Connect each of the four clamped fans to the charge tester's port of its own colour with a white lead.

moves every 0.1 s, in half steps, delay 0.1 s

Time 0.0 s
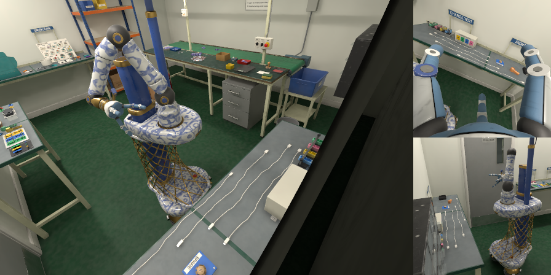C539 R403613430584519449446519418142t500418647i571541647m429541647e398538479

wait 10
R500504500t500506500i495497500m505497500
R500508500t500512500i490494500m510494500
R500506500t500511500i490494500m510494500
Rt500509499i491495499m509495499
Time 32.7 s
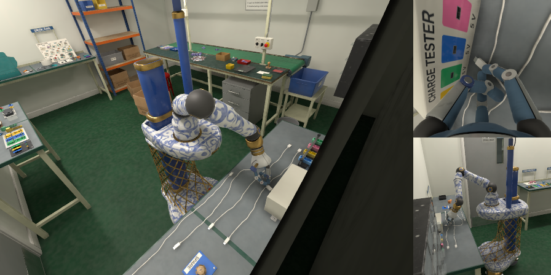C539 R556685384527585455456553573014t500528601i507504646m492504647e487575384

R500512500t500500501
R500510500t500500501
R500508500
R500508500
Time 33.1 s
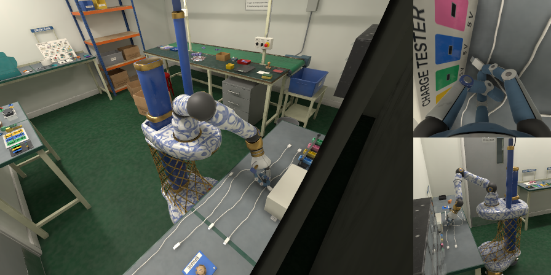C539 R556687384527585455456553573014t500528602i507504646m492504647e488577383

R500500500i499500501
Ri499501501
Rt500500499i499502501
hold
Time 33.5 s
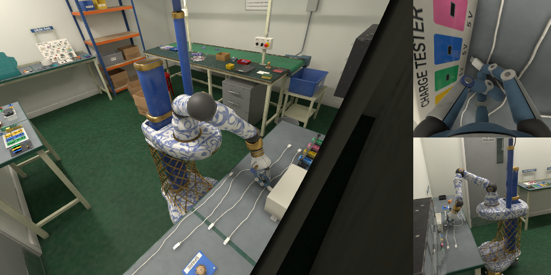C539 R556687384527585455456553573014t500528602i507503647m492503647e488578383

Ri500503500
hold
Rt500500501i500504500
R500500500
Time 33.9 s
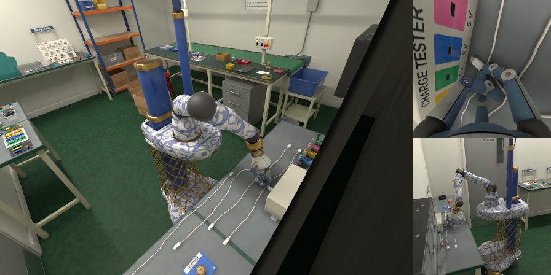C539 R556687384527585455456553573014t500528602i507504647m493504647e488578383

R500498500i500503500
Ri499502500
Ri499501500
Ri499499500
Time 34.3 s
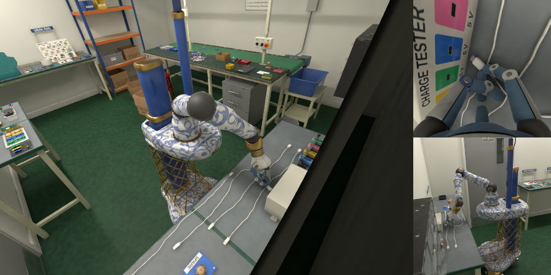C539 R556687384527585455456553573015t500528602i507506647m492504647e488577383

Ri498498500
Rt500500499i498497500
Ri499498500
Ri500500499
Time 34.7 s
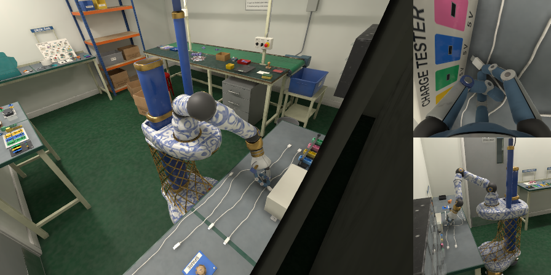C539 R556687384527585455456553573014t500528602i507503647m492504647e488577383

R497502503500502500500t500500501
R491502511i500501500
R486500518
R483500521
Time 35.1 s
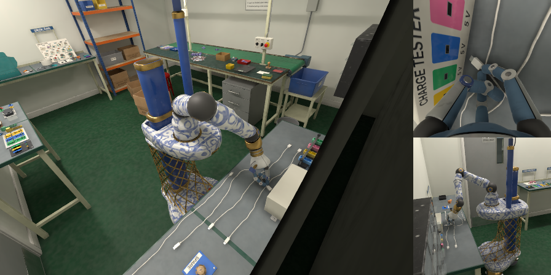C539 R555687385527585454457553573014t500528602i507504647m492503647e488578383

R483502521
R483502519
R488500514t500500499
R494500508
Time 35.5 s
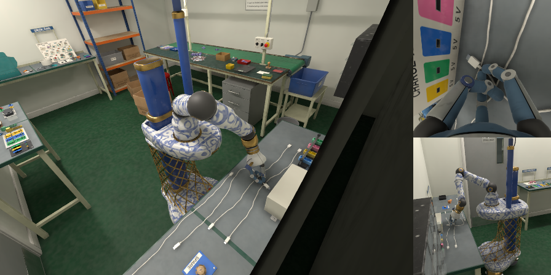C539 R552687390527585454457553573014t500528603i507504647m492504647e488577383

hold
R500500500
Rt500500501
R500498500
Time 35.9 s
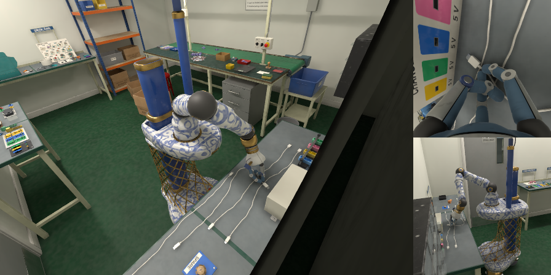C539 R551687390527585454457553573014t500528602i507504647m492504647e488577383

R500490500
R500480500
R498476499
R500478500
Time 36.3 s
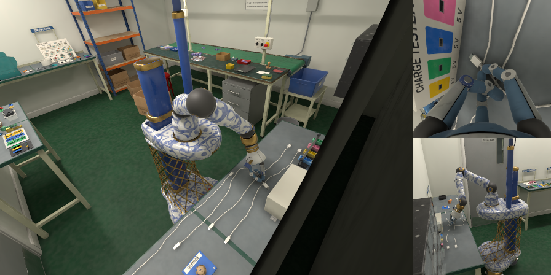C539 R551685390527585454457553573014t500528603i507504647m492504647e488575384

R500488500t500500499
hold
hold
R501500498502500501500t500498504i498499498m502500498
R506502490510504506500t500472528i498499485m502499485
